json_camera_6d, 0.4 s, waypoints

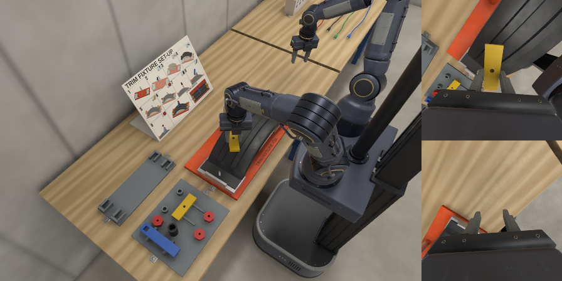R 420 -383 1369, 1 60 80, 99 -12 8, 50. L 86 -8 1079, 0 60 80, 100 -4 3, 35. Base. Camera 1046, -1 -60 -80
{"right": {"position": [0.420, -0.383, 1.369], "rotation": [-0.149, -0.792, 0.593, 0.989, -0.124, 0.084], "gripper": 0.050}, "left": {"position": [0.086, -0.008, 1.079], "rotation": [-0.048, -0.797, 0.601, 0.999, -0.039, 0.028], "gripper": 0.035}, "base": [0.000, 0.000, 0.000]}

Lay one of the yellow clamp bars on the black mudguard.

{"right": {"position": [0.420, -0.383, 1.368], "rotation": [-0.149, -0.792, 0.593, 0.989, -0.124, 0.084], "gripper": 0.050}, "left": {"position": [0.171, -0.113, 1.141], "rotation": [-0.392, -0.738, 0.550, 0.920, -0.317, 0.230], "gripper": 0.001}, "base": [0.000, 0.000, 0.000]}
